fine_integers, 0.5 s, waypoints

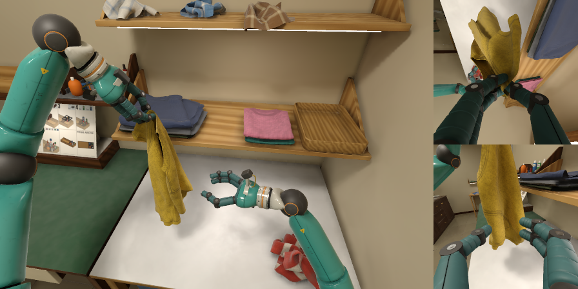R 494 -91 1104, 26 96 -14, 97 -26 -1, 47, tips 0 -32 145, 12 31 146, -12 31 147. L 520 73 1322, 33 -42 -84, 94 11 32, 0, tips 0 4 146, 12 -4 148, -12 -4 147. Base. Camera 47 -175 1601, 79 11 -60, 14 -99 -1
49431,-9118,110358,-15234,-11597,-13104,4653,0,-3245,14541,1152,3100,14624,-1151,3135,14661,52030,7347,132233,17905,18537,-1009,0,0,437,14608,1152,-380,14808,-1151,-433,14708,0,0,0

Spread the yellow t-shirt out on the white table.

49449,-8842,110336,-15450,-11426,-13292,4621,0,-3288,14556,1151,3121,14627,-1152,3205,14637,52025,7353,132251,16702,19605,-551,0,0,-2485,12684,1152,2195,13342,-1151,1678,13501,27,2,0
